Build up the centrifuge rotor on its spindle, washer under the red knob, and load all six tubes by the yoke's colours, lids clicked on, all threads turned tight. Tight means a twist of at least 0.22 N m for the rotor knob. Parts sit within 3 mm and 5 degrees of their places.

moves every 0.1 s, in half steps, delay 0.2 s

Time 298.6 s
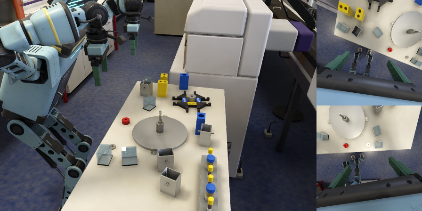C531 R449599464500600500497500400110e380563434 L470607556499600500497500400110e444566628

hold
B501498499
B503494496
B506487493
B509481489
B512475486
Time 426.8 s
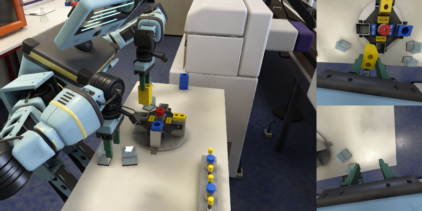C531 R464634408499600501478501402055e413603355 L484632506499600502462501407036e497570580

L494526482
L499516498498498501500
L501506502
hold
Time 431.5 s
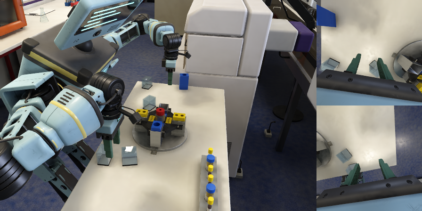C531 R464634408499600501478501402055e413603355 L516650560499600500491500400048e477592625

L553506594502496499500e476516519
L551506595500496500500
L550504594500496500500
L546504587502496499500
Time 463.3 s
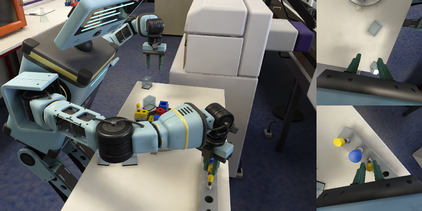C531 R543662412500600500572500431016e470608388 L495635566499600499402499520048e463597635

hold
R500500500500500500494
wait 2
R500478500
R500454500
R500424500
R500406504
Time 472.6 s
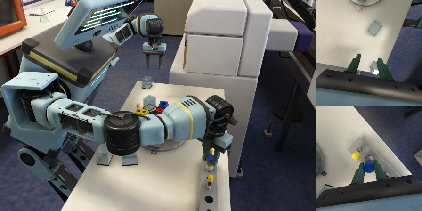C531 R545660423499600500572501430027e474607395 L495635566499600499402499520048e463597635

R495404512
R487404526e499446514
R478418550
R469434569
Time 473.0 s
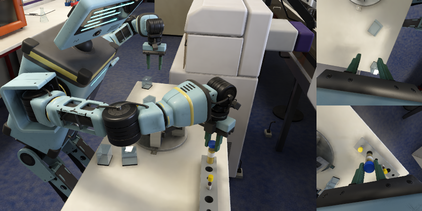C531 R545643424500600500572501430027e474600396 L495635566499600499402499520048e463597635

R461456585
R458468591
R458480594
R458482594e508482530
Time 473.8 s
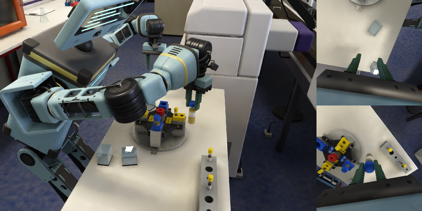C531 R529624458499600500572500430027e476588406 L495635566499600500402499520048e463597635

R459484596
R458484594
R456488595e507480563
R458492594e504480567
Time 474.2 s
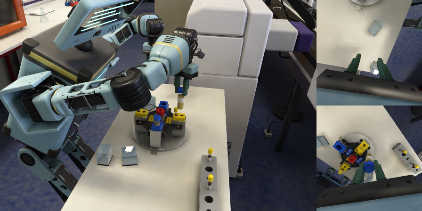C531 R520621479499600500572501430027e479585417 L495635566499600500402499520048e463597635

R458506594
R461524588
R469548566
R480562542
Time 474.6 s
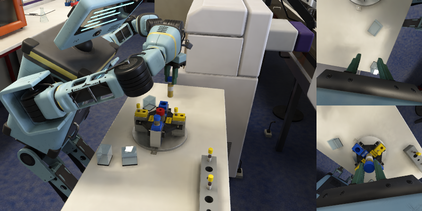C531 R511620499499600500572500430027e480582431 L495635566499600500402499520048e463597635

R490554519
R496538505
R500518500
hold
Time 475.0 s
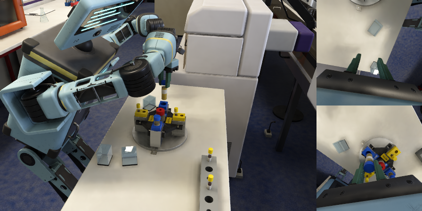C531 R506631510499600500572500430027e482587438 L495635566499600499402499520048e463597635

R500500500
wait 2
R498508501e499498498
R498516504
R498518504
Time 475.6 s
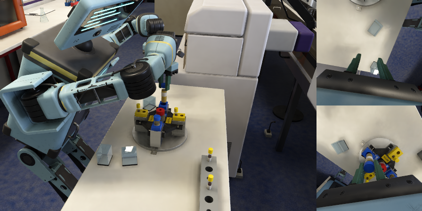C531 R506633510499600500572501430027e483589438 L495635566499600499402499520048e463597635

R498520501
R500530500
R500544500
R500550500
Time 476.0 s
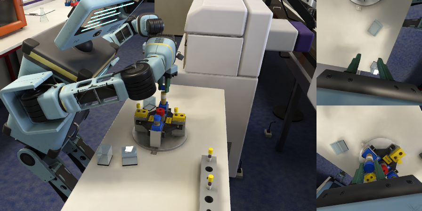C531 R506637510499600500572500430027e483590438 L495635566499600499402499520048e463597635

R499548498
R499536498e502512496
R500522500
R500508500
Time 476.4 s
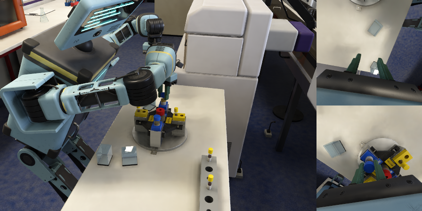C531 R506647510499600500572500430027e484595437 L495635566499600499402499520048e463597635

hold
hold
hold
R500502500500500500510
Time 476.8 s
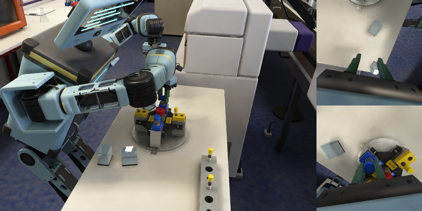C531 R506650510499600500572500430027e484596437 L495635566499600499402499520048e463597635

hold
hold
hold
hold
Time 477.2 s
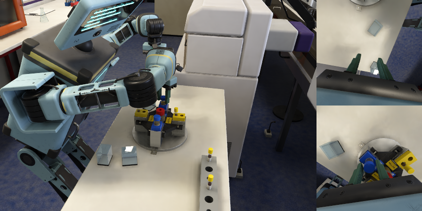C531 R506650510499600500572500430037e484596437 L495635566499600499402499520048e463597635

hold
R500480500
R500460500
R501434502
R506422494500502500500
R522446462500514500500
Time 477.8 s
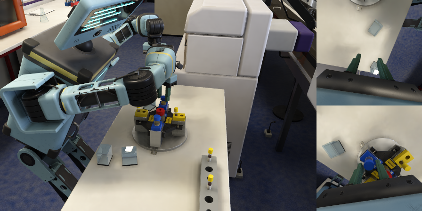C531 R506647510499600500572500430037e484594437 L495635566499600499402499520048e463597635

R539486428500528500500e496492445
R547510410500536500500e495500431
R549514409500538500489e492506431
R550516411500536500500e492508438
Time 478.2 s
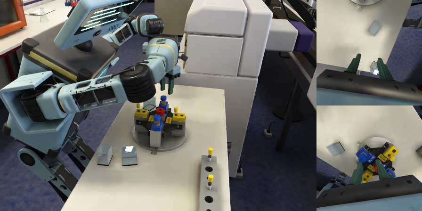C531 R510635503500600500564500423037e483589431 L494635566499600499402499520048e463597635

R550516411500536500500
R552514410500536500500
R549516409500536500500
R549516409500536500500
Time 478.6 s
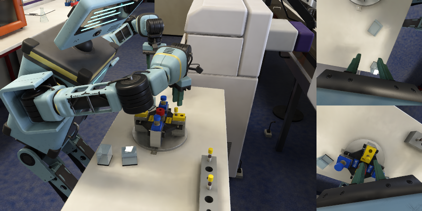C531 R521638483500600501541501409026e481591418 L495635566499600499402499520048e462597635

R550516411500536500500
R552516410500536500500
R550514411500536500500e493504476
R550516411497536499500
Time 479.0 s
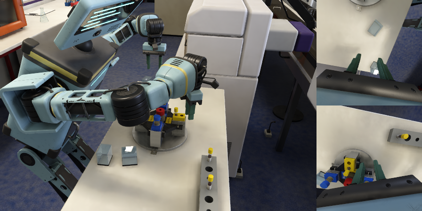C531 R530641466499600501518501402026e479594408 L495635566499600499402499520048e463597635

R548516412499536498500
R543520419500532500500
R539522431500526500500
R524526458500516500500
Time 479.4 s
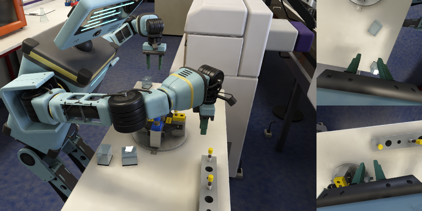C531 R542645444499600501488501401026e477596403 L495635566499600499402499520048e463597635

R511526482499508498500
R502516496
R500504500
hold
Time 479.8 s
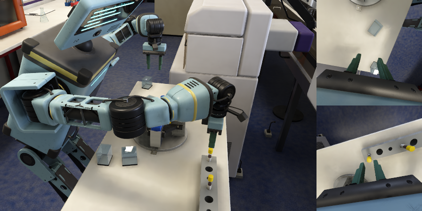C531 R547651434499600501475501403026e477600403 L495635566499600499402499520048e463597635

hold
hold
R499514503
R499528503
R498536501
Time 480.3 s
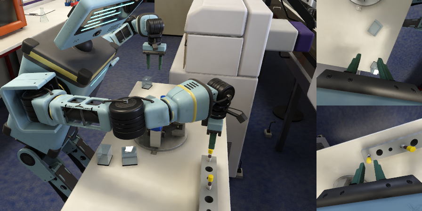C531 R547651434500600501474501403026e477600402 L495635566499600499402499520048e463597635

R498536501e501514497
R498534501e502510499
R499528503e504508502
R500516500
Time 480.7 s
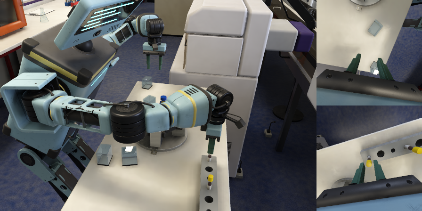C531 R547658434500600501474501403026e477603402 L495635566499600499402499520048e463597635

hold
hold
R500498500500500500485
hold
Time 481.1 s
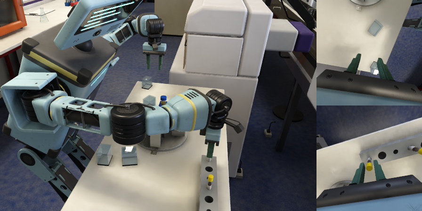C531 R547662434500600501474501403026e477605402 L495635566499600499402499520048e463597635

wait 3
R500500500500500500495
R500500500500500500504
hold
hold
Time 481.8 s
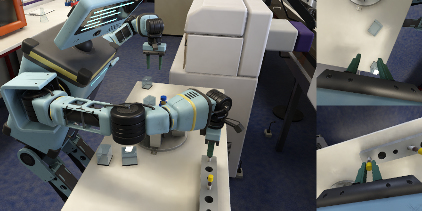C531 R547662434500600501474501403015e477605402 L495635566499600499402499520048e463597635

R500480500
R500456500
R500428500
R499414505
R485420534
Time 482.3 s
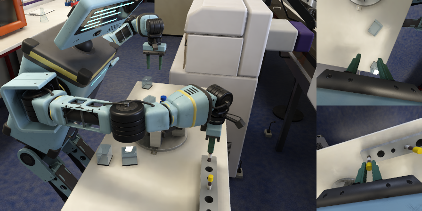C531 R547655434500600501474501403015e477603402 L495635566499600499402499520048e463597635

R471440565e501462518 Le500500500
R461460588e504468523
R459470596e507478528
R458476599499500503500e509484536
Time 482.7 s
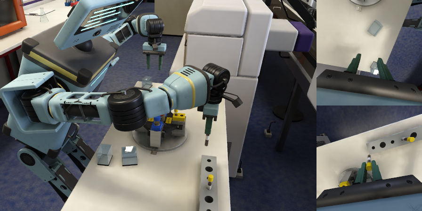C531 R543640444500600501474501403015e477595404 L495635566499600499402499520048e463597635

R457476597e510482541
R458474599e507476544
R457478597
R461478592
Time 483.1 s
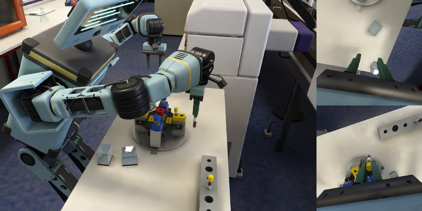C531 R535635462499600500474500403015e479590412 L495635566499600499402499520048e463597635

R465490578
R476506551
R490520522
R499518505
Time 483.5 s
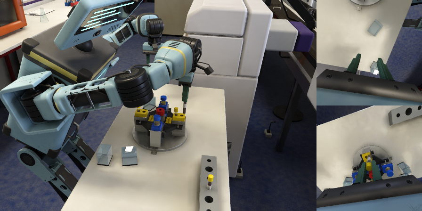C531 R527631482499600500475500403015e481587422 L495635566499600499402499520048e463597635

hold
hold
hold
hold
hold
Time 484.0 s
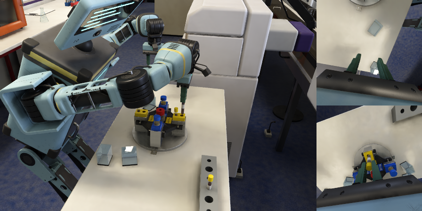C531 R525634485499600500475500403015e481588423 L495635566499600499402499520048e463597635

hold
R498506504502500499500
R497514506
R498518504
R498520501
R500532500
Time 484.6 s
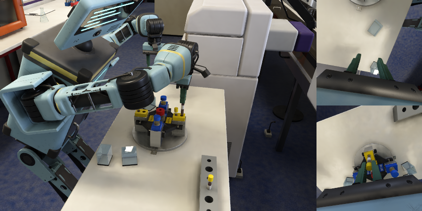C531 R525636486499600501475501403015e482589423 L495635566499600499402499520048e463597635

R500544500e503518494
R500550500e503518494
R500546500
R500538500
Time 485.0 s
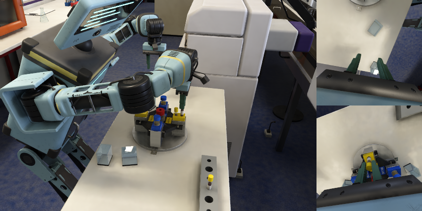C531 R525643486499600501474501403015e482592422 L495634566499600499402500520048e462597635

R500518500
R500508500
hold
R500502500
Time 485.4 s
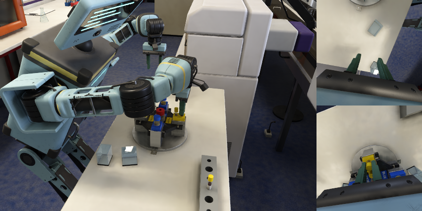C531 R525650485499600501474501403015e483596421 L495635566499600499402499520048e463597635

hold
R500502500500500500510
hold
hold
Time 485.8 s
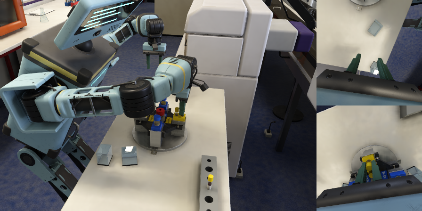C531 R525650485499600501474501403015e483596421 L495635566499600499402499520048e463597635

hold
hold
hold
hold
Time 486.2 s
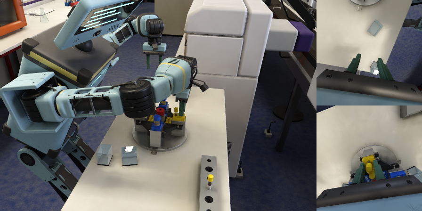C531 R525650485499600501474501403025e483596421 L495635566499600499402499520048e463597635

hold
hold
hold
R500496500
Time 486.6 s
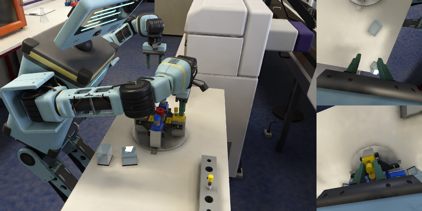C531 R525650485499600501474501403025e483596421 L495635566499600499402499520048e463597635

R500478500
R500456500
R500432493
R504420479
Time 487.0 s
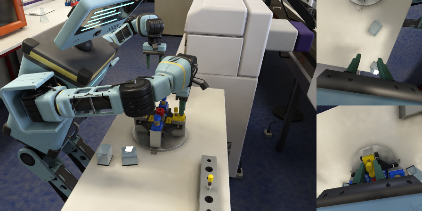C531 R525647485499600501474501403025e483595421 L495635566499600499402499520048e463597635

R513452444e484472465
R518494408
R522516387
R522518387
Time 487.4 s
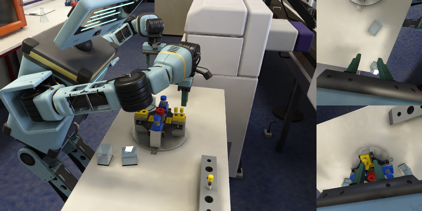C531 R527635477499600501474501403025e481589419 L494635566499600499402499520048e463597635

R522516390
R520516391e474510439
R521518388e471508443
R522518387
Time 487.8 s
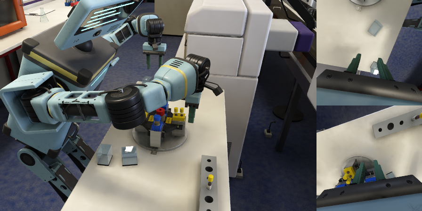C531 R531639453499600501475501403025e476592403 L495635566499600499402499520048e463597635

R522518390
R522514390
R522516390
R522518390e482510473
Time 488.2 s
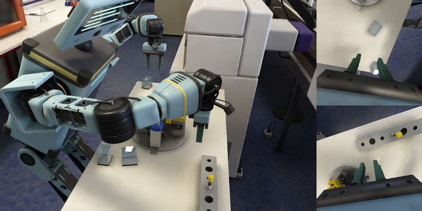C531 R536643429499600501475501403025e470595392 L495635566499600499402499520048e463597635

R521520397499502498500e489508481
R519522410e492510486
R511526443
R504530475
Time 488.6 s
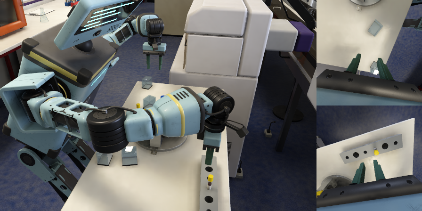C531 R540647407500600501474501404025e467598386 L495634566499600499402500520048e463597635

R503516494
R502506499
hold
hold
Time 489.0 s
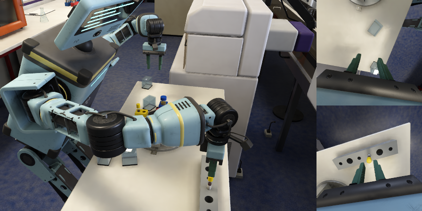C531 R541651401500600501474501404025e466600384 L495635566499600499402499520048e463597635

hold
R500514500498500501500
R501528502499500503500
R499538503
R500538500
